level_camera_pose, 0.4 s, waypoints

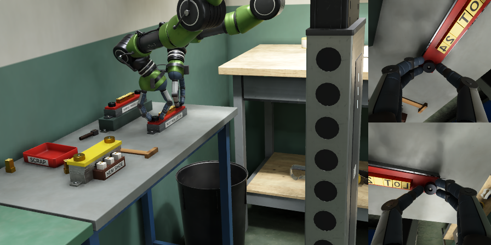R -50 468 1750, 0 100 1, 16 -1 99, 23, tips 0 -21 145, 12 20 147, -12 20 146. L -124 468 1595, -1 100 0, 100 1 3, 23, tips 0 21 145, 12 -19 146, -12 -20 146. Base. Camera 519, -2 30 95, 100 6 0
R487617688500600501516499599023t500500500i500500500m500500500 L469617649499600500600501503023t500500500i500500500m500500500 B500500500

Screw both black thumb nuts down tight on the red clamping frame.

R488617688500600500430500572016t500504501i500495500m500496501 L469617649500600500561500580016t500497501i500503501m500504501
